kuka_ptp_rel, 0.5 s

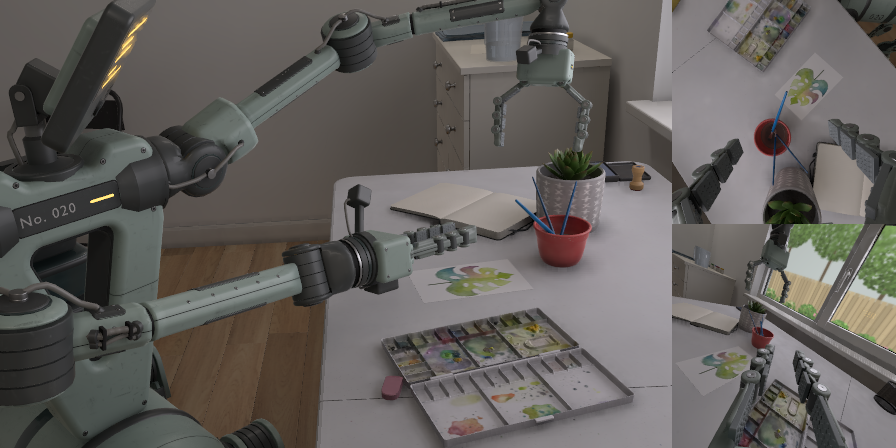R joints 90 -2 -101 93 -23 -14 -76, 452 392 169, 14 99 -9, 98 -13 18, 30. L joints -9 114 -1 48 133 -103 75, 399 686 209, 11 -29 -95, -94 -35 0, 116. Torso joints 236. Camera 1019 -343 573, -68 62 -38, 69 72 -7

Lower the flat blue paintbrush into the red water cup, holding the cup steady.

END
